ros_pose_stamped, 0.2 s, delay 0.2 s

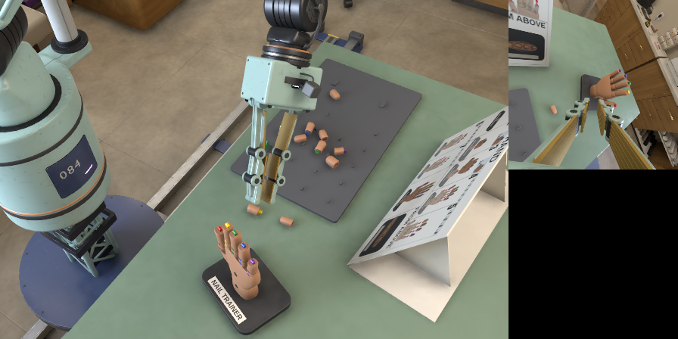R 622 78 160, 17 -64 -75, -46 -73 52, 22. Base. Camera 972 -414 968, -37 51 -78, 84 55 -5
pose: {position: {x: 0.6222, y: 0.0783, z: 0.1598}, orientation: {x: 0.915, y: -0.194, z: 0.160, w: 0.316}}
gripper: {position: 0.0219}
base: {forward: 0.0000, left: 0.0000, turn_left: 0.000}

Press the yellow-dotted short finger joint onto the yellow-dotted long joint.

pose: {position: {x: 0.6138, y: 0.1010, z: 0.1279}, orientation: {x: 0.967, y: -0.095, z: 0.091, w: 0.218}}
base: {forward: 0.0000, left: 0.0002, turn_left: 0.000}
